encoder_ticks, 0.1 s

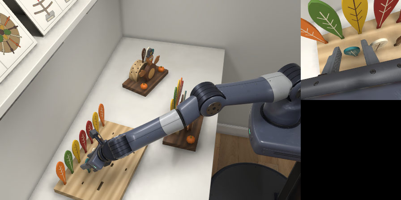R joints -33 90 15 -40 45 -118, 787 345 98, 69 -10 -72, -14 -99 0, 44. Torso joints 577. Base. Camera 383 1001 1096, 16 -72 -68, -98 -22 0
1678,3076,2224,1597,2564,704,44,577,0,0,2048

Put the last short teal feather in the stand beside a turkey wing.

1678,3077,2218,1605,2568,697,44,577,0,0,2048
